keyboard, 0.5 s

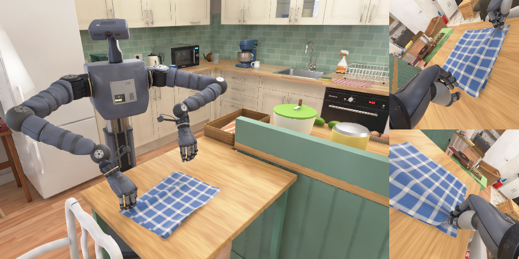R -252 647 797, 4 100 4, 80 -1 -60, 0, tips 15 40 126, 23 50 126, 4 50 126, -13 47 122, -28 49 110. L -60 592 1049, -5 100 -1, -34 0 94, 13, tips 15 -33 124, 21 -61 125, 4 -61 125, -12 -62 122, -28 -64 109. Base. Camera 679, -1 40 92, 100 2 0

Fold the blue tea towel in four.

R> a8 f6 s15 q2
